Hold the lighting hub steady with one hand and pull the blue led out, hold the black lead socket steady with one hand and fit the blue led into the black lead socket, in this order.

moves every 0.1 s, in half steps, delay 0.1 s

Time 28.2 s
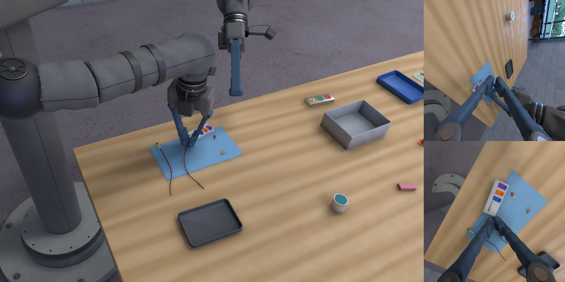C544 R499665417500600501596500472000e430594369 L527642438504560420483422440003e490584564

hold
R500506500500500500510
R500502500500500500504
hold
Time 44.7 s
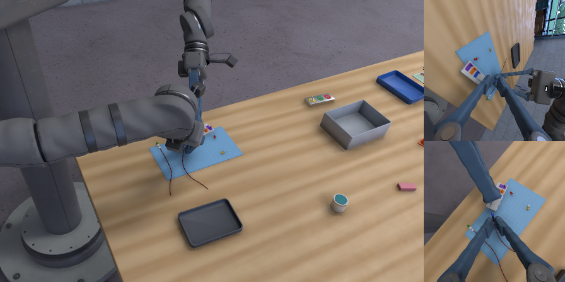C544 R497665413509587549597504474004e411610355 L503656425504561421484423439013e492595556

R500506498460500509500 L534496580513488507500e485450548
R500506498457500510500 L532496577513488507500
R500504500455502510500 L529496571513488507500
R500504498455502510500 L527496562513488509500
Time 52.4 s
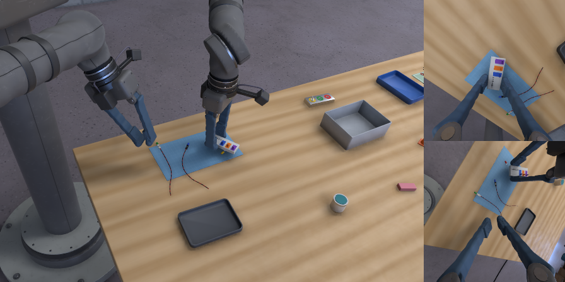C544 R475648398544589490584455470014e403581334 L516663417500600500453500412030e507577497

L521498488500548500500
L519500487500548500500
L520500490500548500500
L520502490500548500500
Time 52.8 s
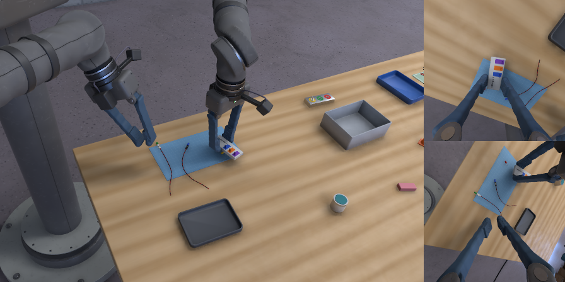C544 R475648398544589490584455470014e403581334 L520663415500600500426500432030e506576494

L519500487498548500500
L519500487498548498500
L519502487500550498500
L518502489500550500500
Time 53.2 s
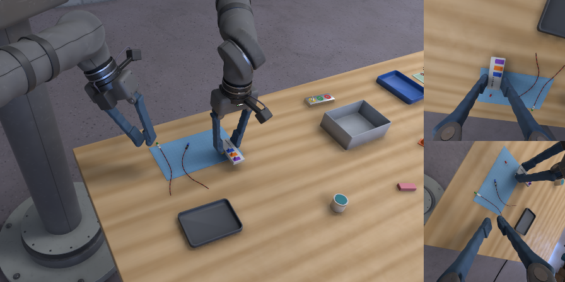C544 R475648398544589490584455470014e403581334 L523663413500600500410500457030e506575491

L521502488500548500500
L521500488500548500500
L521500488500548500500
L519502487500550500500
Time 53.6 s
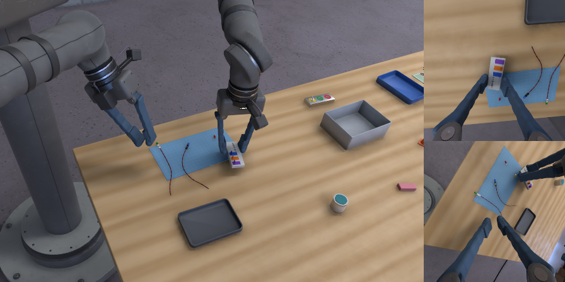C544 R475648398544589490584455470014e403581334 L526663411500600500401500485030e505574488

L519502487500548500500
L520502490500548498500
L521500488500548498500
L520500490500548500500
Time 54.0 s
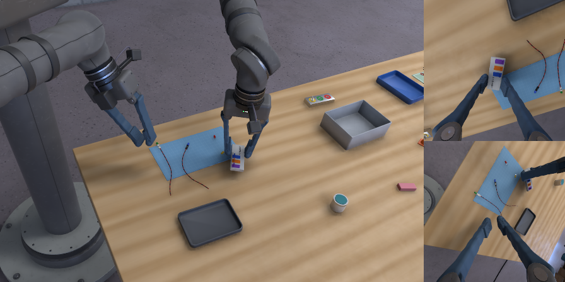C544 R475648398544589490584455470014e403581334 L529663409500600500401500511030e504574484

L521500488500548500500
L519502487500550500500
L519502487500550500500
L518502489500548500500
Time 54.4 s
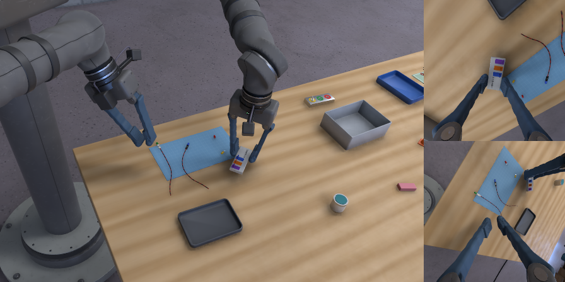C544 R475648398544589490584455470014e403581334 L533663407500600500408500539030e503574480

L518502489500542500500
L514514492500532500500
L509524496500520498500
L502530498
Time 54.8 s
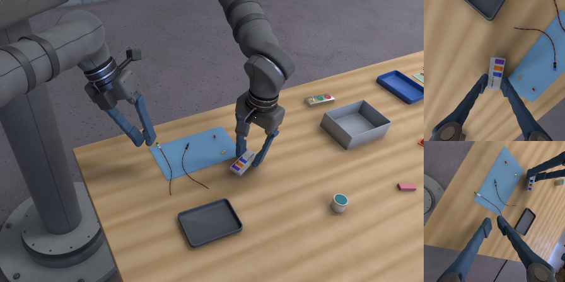C544 R475648398544589490584455470014e403581334 L536664405500600500424500564030e501575476

L500524500
L500516500
hold
L502502500500500500500
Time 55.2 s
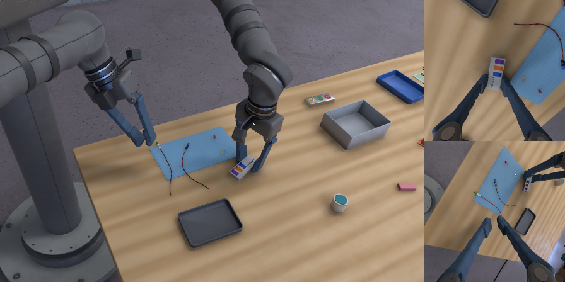C544 R475648398544589490584455470014e403581334 L537668404501600500426500568030e500577475

hold
hold
L500502500500500500513
hold
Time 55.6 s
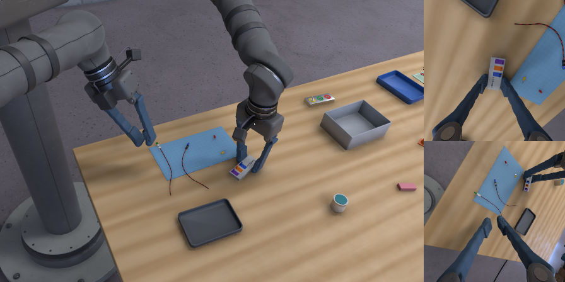C544 R475648398544589490584455470014e403581334 L537669404501600500426501568030e500578475

hold
L500502502502500500500
L498500502
L498492502
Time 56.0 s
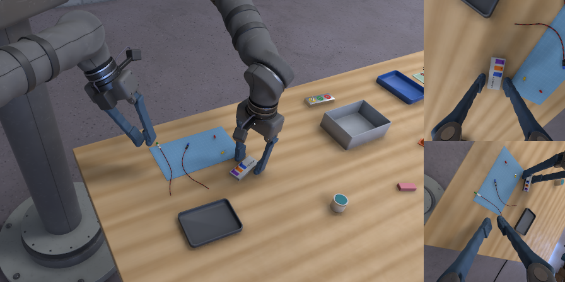C544 R475648398544589490584455470014e403581334 L537668404501600500426500568043e500578475

L498480502
L500460500498500500500
L500448500496500497500
L498448502492500490500
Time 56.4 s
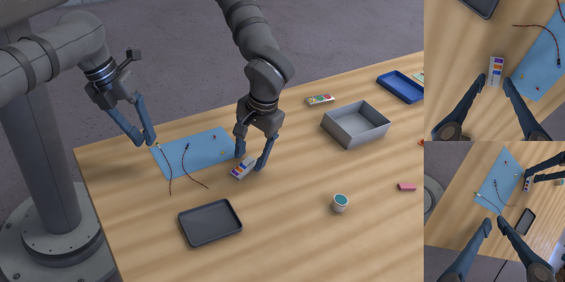C544 R475648398544589490584455470014e403581334 L537664404501600500426501568044e501576476

L495452505485500483500
L495460507480500478500
L493462507476500475500
L491466506478500476500
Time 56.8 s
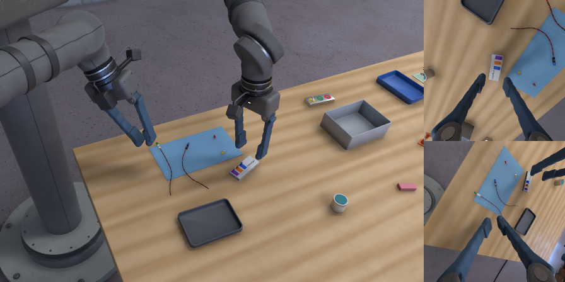C544 R475648398544589490584455470014e402581334 L536656405511599491427514567044e505569486

L493470505480500478500
L495476505483500483500
L495484503486502487500
L498490502
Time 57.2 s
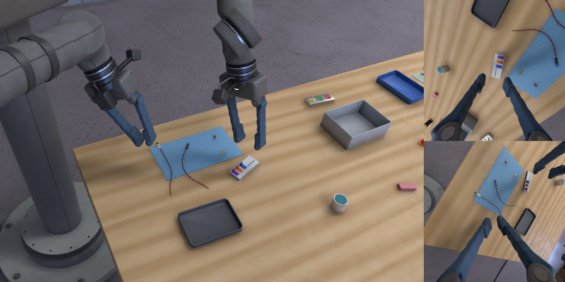C544 R475648398544589490584455470014e402581334 L535652406523595481430530565044e508566498

L498496500
hold
hold
hold
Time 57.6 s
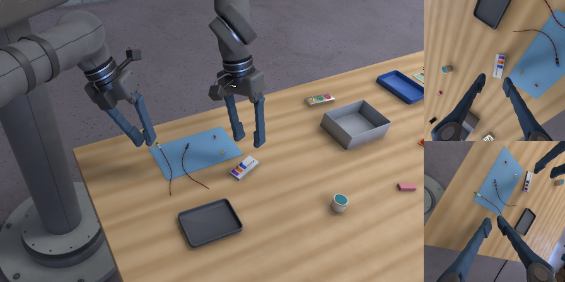C544 R475648398544589490584455470014e403581334 L534650406526594477431535564044e508566501

hold
hold
hold
hold
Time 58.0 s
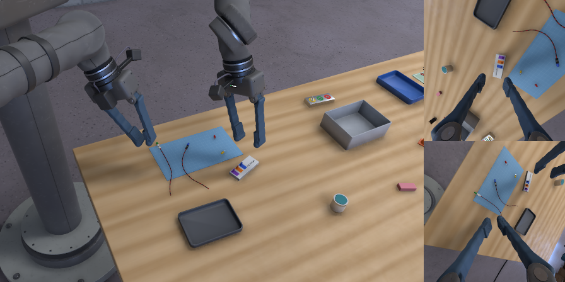C544 R475648398544589490584455470014e403581334 L534650406526594477431534564044e508566501

hold
hold
hold
hold
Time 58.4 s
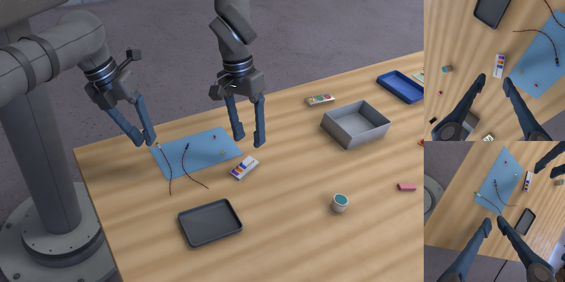C544 R475648398544589490584455470014e403581334 L534650406526594477431534564044e508566501

done
